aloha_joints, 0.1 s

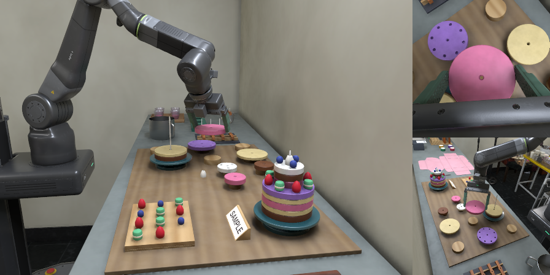R joints 22 39 74 35 64 87, 595 -154 133, 29 44 -85, 83 -56 0, 103. Torso joints 449. Base. Camera 423 -1140 357, 15 96 -25, 99 -16 0
[0.390, 0.679, 1.295, 0.607, 1.125, 1.513, 0.93, 0.449, 0.000, 0.000, 0.000]

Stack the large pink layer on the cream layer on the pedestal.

[0.404, 0.588, 1.302, 0.588, 1.203, 1.551, 0.84, 0.449, 0.000, 0.000, 0.000]
